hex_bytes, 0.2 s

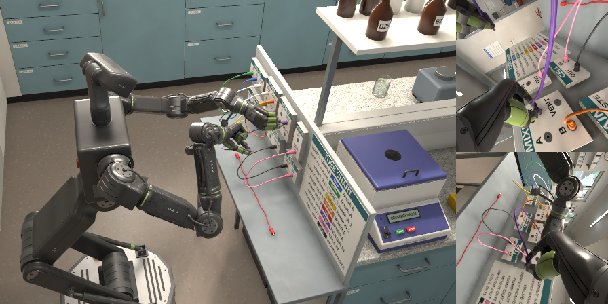R 142 1097 1281, 79 61 -10, 11 2 99, 2, tips 15 34 124, 16 57 126, 7 45 62, -10 42 56, -22 41 51. L 269 1100 1442, 93 26 28, -28 0 96, 0, tips 16 -37 124, 17 -54 125, 6 -44 67, -10 -41 60, -21 -41 54. Base. Camera 1373, 5 66 75, 100 -7 0

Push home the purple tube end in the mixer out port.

81884E7E662584667EFFF8008008008008008008008008008008008008008008007FC7DC7C181C803803F567F98888187E776481A8007F382380180D82F801815822806800800
